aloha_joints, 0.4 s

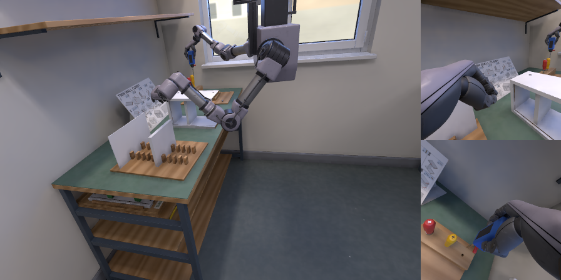R joints 61 56 60 44 -92 -18, 519 -719 1137, 2 -1 -100, 99 -17 2, 36, tips 15 22 124, 23 73 125, 5 72 125, -13 72 121, -32 67 109. L joints 34 6 106 62 -88 -1, 583 98 1057, -2 -66 -75, -76 50 -42, 0, tips 14 -39 123, 21 -48 125, 5 -50 124, -11 -51 122, -37 -88 109. Torso joints 417. Base. Camera 272 1283 1417, 8 -88 -47, -99 -3 -11
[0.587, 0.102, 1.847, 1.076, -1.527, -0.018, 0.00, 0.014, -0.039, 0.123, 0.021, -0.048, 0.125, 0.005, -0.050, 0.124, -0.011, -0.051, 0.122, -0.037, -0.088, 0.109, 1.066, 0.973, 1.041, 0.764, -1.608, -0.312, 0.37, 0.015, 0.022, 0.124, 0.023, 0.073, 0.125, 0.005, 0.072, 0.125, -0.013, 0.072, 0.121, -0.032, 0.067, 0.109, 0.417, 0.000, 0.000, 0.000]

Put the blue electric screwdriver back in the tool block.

[0.589, 0.099, 1.844, 1.074, -1.528, -0.019, 0.00, 0.015, -0.042, 0.122, 0.020, -0.051, 0.125, 0.005, -0.049, 0.125, -0.012, -0.051, 0.122, -0.037, -0.088, 0.109, 0.882, 1.040, 1.055, 0.917, -1.489, -0.292, 0.22, 0.019, 0.061, 0.109, 0.022, 0.053, 0.120, 0.005, 0.059, 0.121, -0.013, 0.065, 0.120, -0.032, 0.067, 0.109, 0.417, 0.000, 0.000, 0.000]
